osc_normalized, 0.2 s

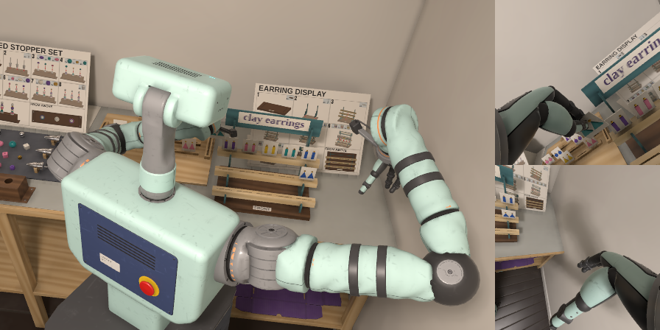R 358 -351 422, -23 13 -96, 84 -48 -26, 81, tips 13 -10 103, 18 89 104, 3 90 105. L 508 155 271, 40 5 -92, -80 -47 -37, 0, tips 12 -33 104, 18 -42 105, 3 -44 105. Base. Camera -461 -389 1089, 69 30 -65, 49 -87 11

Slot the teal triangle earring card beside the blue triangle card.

[0.000, -0.003, -0.001, 0.000, 0.000, 0.000, -1.00, 0.000, 0.000, 0.000, 0.000, 0.000, 0.000, 0.000, 0.000, 0.000, 0.060, -0.287, -0.065, -0.003, -0.044, 0.003, 1.00, 0.000, 0.000, 0.000, 0.000, 0.000, 0.000, 0.000, 0.000, 0.000, 0.000, 0.000, 0.000]
